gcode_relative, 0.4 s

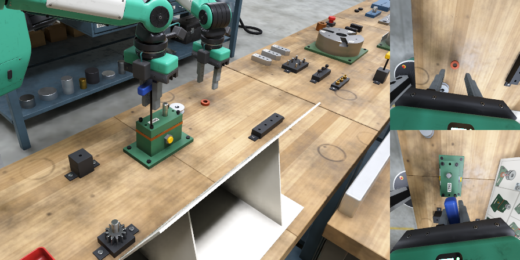R 607 95 169, 0 0 -100, 100 -1 0, 17. L 604 419 82, 0 0 -100, 97 -24 0, 50. Camera 985 -468 580, -34 74 -58, 88 46 7

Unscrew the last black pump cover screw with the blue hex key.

T1 G91 G1 X0.2 Y-0.1 Z-7.0 A-0.1 B0.0 C-1.7 S0.0
